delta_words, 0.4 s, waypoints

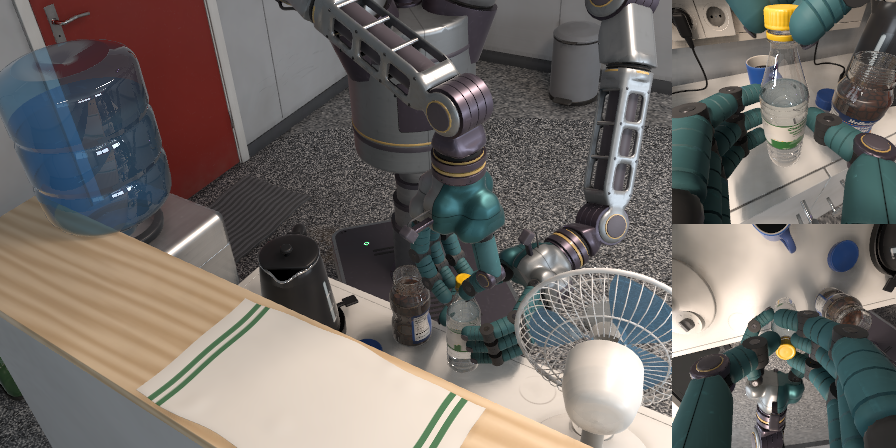R 123 848 931, 0 100 1, -63 -1 78, 13, tips 0 -19 231, 37 -1 229, 0 22 234, -37 16 235. L 136 978 946, -84 26 -48, -50 0 87, 52, tips 0 42 231, 37 -37 234, 0 -38 233, -37 -39 233. Camera 1870, -7 60 80, 99 11 0

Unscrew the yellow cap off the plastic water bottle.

R right 12 up 3 near 4 ccw 46 tipright 1 close 13t500521490i500500500m500484494r500483493 L down 1 away 1 tipaway 0 close 15t500474492i500511497m500513497r500515496
